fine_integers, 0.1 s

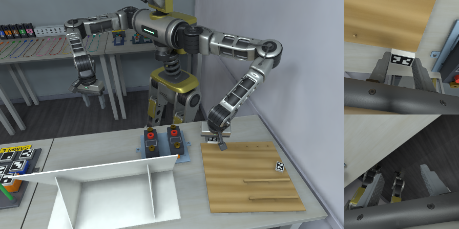R 439 -20 161, 0 0 -100, 55 -84 0, 68. L 162 454 91, -28 -27 -92, 69 -73 0, 40. Base. Camera 726 843 772, -51 -58 -63, -74 67 -2
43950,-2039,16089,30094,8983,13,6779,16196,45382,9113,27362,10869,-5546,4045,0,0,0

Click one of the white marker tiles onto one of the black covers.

43967,-2039,16063,30097,8983,26,6779,20023,40652,9896,26681,11972,-5549,2805,8,9,0
